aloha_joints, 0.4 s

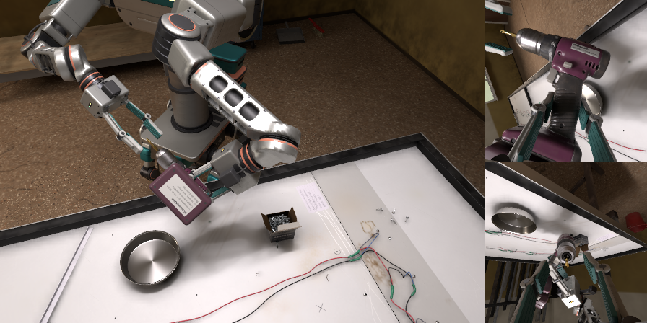R joints 74 1 -66 84 -124 65 -37, 551 252 223, 9 81 -57, -99 1 -13, 66. L joints 107 -3 111 85 53 141 54, 625 432 184, 37 -67 -64, 5 71 -71, 43. Torso joints 238. Camera 1010 775 844, -60 -31 -74, -46 89 1
[1.872, -0.046, 1.939, 1.482, 0.927, 2.468, 0.943, 0.30, 1.297, 0.009, -1.150, 1.470, -2.159, 1.134, -0.654, 0.46, 0.238]

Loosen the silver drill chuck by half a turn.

[1.882, -0.035, 1.952, 1.477, 0.908, 2.479, 0.938, 0.23, 1.259, -0.122, -1.185, 1.291, -2.171, 1.040, -0.694, 0.46, 0.239]
